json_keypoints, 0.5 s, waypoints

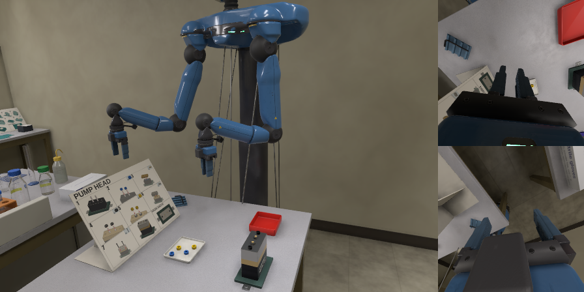R 472 -385 253, 0 0 -100, 0 -100 0, 94. L 319 88 219, 0 0 -100, 18 98 0, 24. Base. Camera 1119 962 659, -68 -68 -26, -70 72 -4
{"right": {"points": [471.6, -385.5, 373.3, 471.5, -328.5, 253.3, 471.5, -442.5, 253.3]}, "left": {"points": [318.5, 88.0, 338.6, 322.5, 109.6, 218.6, 314.6, 66.6, 218.6]}, "base": [0.0, 0.0, 0.000]}

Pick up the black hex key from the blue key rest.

{"right": {"points": [471.5, -385.4, 343.3, 471.5, -328.5, 223.2, 471.5, -442.5, 223.3]}, "left": {"points": [318.5, 87.5, 310.6, 322.5, 109.6, 190.7, 314.6, 66.6, 190.5]}, "base": [-0.1, 0.4, 0.001]}
